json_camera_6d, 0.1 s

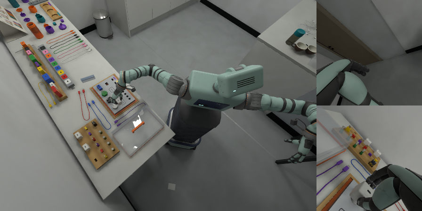R -277 -30 1004, -7 45 89, -75 57 -34, 22, tips 13 21 104, 20 56 105, 4 55 105. L 655 227 727, -6 44 90, 18 -88 44, 81, tips 13 10 103, 18 -89 104, 3 -90 105. Base. Camera 1019, 6 -44 -90
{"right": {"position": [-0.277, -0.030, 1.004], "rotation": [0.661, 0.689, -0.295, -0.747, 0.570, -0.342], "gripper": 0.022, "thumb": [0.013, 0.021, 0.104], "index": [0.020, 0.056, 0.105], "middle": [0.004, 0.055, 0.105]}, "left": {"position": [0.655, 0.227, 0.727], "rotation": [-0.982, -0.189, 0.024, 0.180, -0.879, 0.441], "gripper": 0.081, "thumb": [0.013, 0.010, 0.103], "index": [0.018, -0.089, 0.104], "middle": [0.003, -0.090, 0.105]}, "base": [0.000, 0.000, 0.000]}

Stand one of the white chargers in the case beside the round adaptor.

{"right": {"position": [-0.269, -0.049, 1.040], "rotation": [0.660, 0.690, -0.296, -0.749, 0.574, -0.332], "gripper": 0.007, "thumb": [0.015, 0.046, 0.095], "index": [0.018, 0.043, 0.101], "middle": [0.004, 0.042, 0.099]}, "left": {"position": [0.655, 0.227, 0.727], "rotation": [-0.982, -0.189, 0.024, 0.180, -0.879, 0.441], "gripper": 0.081, "thumb": [0.013, 0.010, 0.103], "index": [0.018, -0.089, 0.104], "middle": [0.003, -0.090, 0.105]}, "base": [0.000, 0.000, 0.000]}
